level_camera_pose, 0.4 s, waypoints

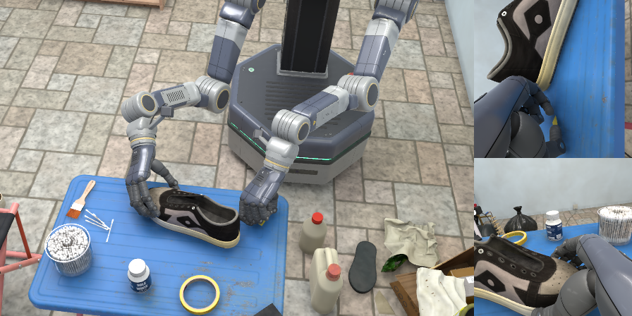R -133 1027 725, 56 67 -49, -47 -22 -85, 75, tips 16 1 124, 21 91 126, 4 90 125, -13 88 122, -27 88 109. L 93 1063 696, 21 90 -37, 82 4 57, 7, tips 17 -31 108, 18 -63 109, 6 -43 73, -10 -40 65, -21 -39 59. Camera 1518, 2 77 64, 100 -3 0
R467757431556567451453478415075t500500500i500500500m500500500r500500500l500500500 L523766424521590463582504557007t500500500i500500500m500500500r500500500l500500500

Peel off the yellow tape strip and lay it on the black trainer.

R467757431556567451453478415060t502515500i500492500m500497500r500497500 L524766425521590463582504557001t500500499i501510499m500500501
